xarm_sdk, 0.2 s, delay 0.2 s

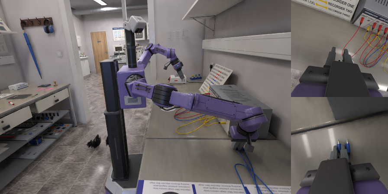R 531 -508 18, 6 42 -91, 99 -15 -1, 11. L 427 131 223, 43 1 -90, 0 -100 -1, 26. Base. Camera 126 -1136 486, 0 95 -31, 100 -2 -6
right.set_servo_cartesian([531.3, -508.1, 17.6, -179.6, -24.8, 81.4])
right.set_gripper_position(104)
left.set_servo_cartesian([427.2, 130.7, 223.0, -179.7, -25.2, -0.1])
left.set_gripper_position(236)
base.move(0.0, 0.0, 0.0)

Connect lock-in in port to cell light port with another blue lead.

right.set_servo_cartesian([526.1, -501.5, 54.9, -179.9, -25.0, 79.2])
right.set_gripper_position(0)
left.set_servo_cartesian([427.5, 130.4, 222.8, -179.7, -25.2, -0.1])
